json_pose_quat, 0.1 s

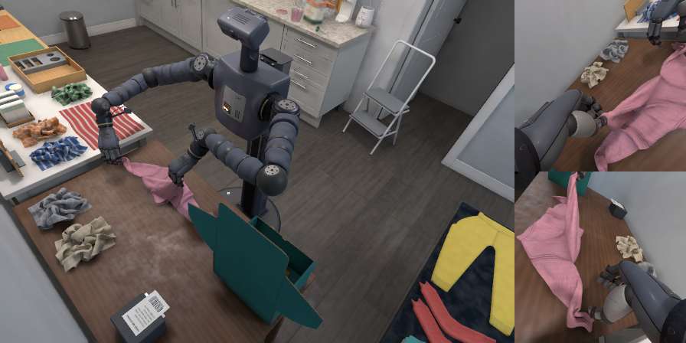R 512 -297 79, -8 5 -100, 49 87 0, 47, tips 15 16 124, 21 78 125, 4 78 125, -13 78 121, -28 80 109. L 432 47 163, -1 -5 -100, -96 28 0, 0, tips 17 -49 122, 20 -64 125, 5 -45 124, -13 -51 122, -28 -53 110. Base. Camera 877 757 1057, -56 -43 -71, -69 72 11
{"right": {"position": [0.512, -0.297, 0.079], "rotation": [0.046, -0.254, -0.966, -0.014], "gripper": 0.047, "thumb": [0.015, 0.016, 0.124], "index": [0.021, 0.078, 0.125], "middle": [0.004, 0.078, 0.125], "ring": [-0.013, 0.078, 0.121], "little": [-0.028, 0.080, 0.109]}, "left": {"position": [0.432, 0.047, 0.163], "rotation": [0.019, 0.601, -0.799, 0.014], "gripper": 0.000, "thumb": [0.017, -0.049, 0.122], "index": [0.020, -0.064, 0.125], "middle": [0.005, -0.045, 0.124], "ring": [-0.013, -0.051, 0.122], "little": [-0.028, -0.053, 0.110]}, "base": [0.000, 0.000, 0.000]}

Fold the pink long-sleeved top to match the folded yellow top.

{"right": {"position": [0.518, -0.252, 0.081], "rotation": [0.040, -0.211, -0.977, -0.010]}, "left": {"position": [0.424, 0.047, 0.160], "rotation": [0.020, 0.603, -0.798, 0.016], "thumb": [0.021, -0.083, 0.100], "index": [0.020, -0.042, 0.116], "middle": [0.005, -0.037, 0.119]}}
